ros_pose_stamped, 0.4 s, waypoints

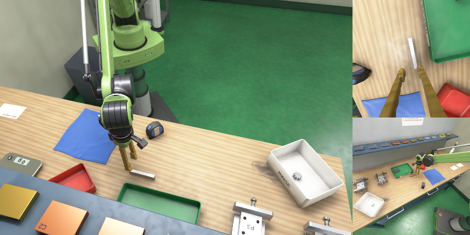R 851 -310 63, 0 0 -100, 71 -71 0, 34. Camera 1351 -375 837, -59 30 -75, 48 88 -2
pose: {position: {x: 0.8512, y: -0.3104, z: 0.0626}, orientation: {x: 0.924, y: 0.382, z: -0.003, w: 0.000}}
gripper: {position: 0.0337}

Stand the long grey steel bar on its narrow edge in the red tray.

pose: {position: {x: 0.8864, y: -0.2917, z: 0.0501}, orientation: {x: 0.922, y: 0.386, z: -0.003, w: 0.000}}
